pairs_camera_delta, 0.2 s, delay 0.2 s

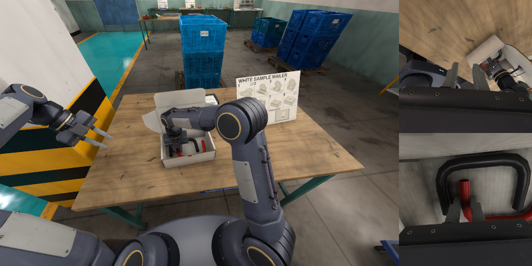R -112 92 700, 0 68 73, 98 -16 15, 19. L -355 33 506, 49 52 70, 46 -84 30, 27. Base. Camera 592, 0 -68 -73

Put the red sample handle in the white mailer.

R: position x=+0 y=+0 z=+0 rotation rx=+0.0 ry=+0.2 rz=-0.2 grip=+15 | L: position x=+0 y=+0 z=+0 | base forward=+0 left=+0 turn_left=+0.0
